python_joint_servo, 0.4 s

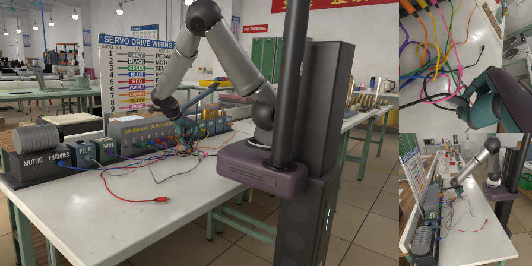R joints -56 41 -47 112 -6 60 99, 393 16 73, -27 0 -96, 1 -100 0, 4, tips 15 33 124, 16 58 125, 7 45 63, -10 42 56, -22 42 51. Torso joints 640. Base. Camera -340 811 403, 63 -74 -25, -75 -66 4
arm.servo_j([-0.981, 0.712, -0.817, 1.951, -0.097, 1.045, 1.734])
arm.gripper.move(0.004)
arm.move_thumb(0.015, 0.033, 0.124)
arm.move_index(0.016, 0.058, 0.125)
arm.move_middle(0.007, 0.045, 0.063)
arm.move_ring(-0.010, 0.042, 0.056)
arm.move_little(-0.022, 0.042, 0.051)
torso.move(0.640)
base.move(0.000, 0.000, 0.000)

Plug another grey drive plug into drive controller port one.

arm.servo_j([-1.171, 0.609, -0.853, 2.136, -0.301, 0.768, 1.691])
arm.gripper.move(0.000)
arm.move_thumb(0.017, 0.051, 0.118)
arm.move_index(0.019, 0.041, 0.118)
arm.move_little(-0.022, 0.042, 0.052)
